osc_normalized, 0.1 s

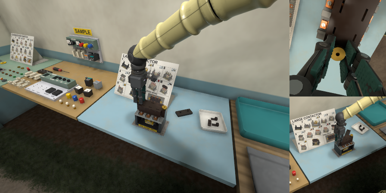R 638 209 159, 0 0 -100, -100 9 0, 21. Base. Camera 133 26 580, 76 23 -60, 29 -96 0

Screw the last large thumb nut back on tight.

[0.000, 0.000, 0.000, -0.004, 0.005, -0.013, 0.72, 0.000, 0.000, 0.000]
